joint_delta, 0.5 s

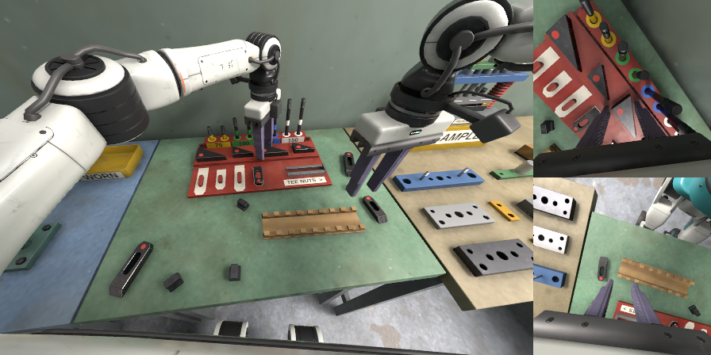R joints 133 42 -122 113 -62 78 42, 400 -190 97, 0 0 -100, -30 95 0, 42. L joints 98 0 -100 43 -77 89 -68, 592 34 35, 0 0 -100, 94 -35 0, 56. Torso joints 276. Base. Head 3 48. Camera 149 4 393, 67 3 -74, 5 -100 0

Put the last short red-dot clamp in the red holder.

R501500500500500500501500 L547573503649509517656500 B500500500 E499500
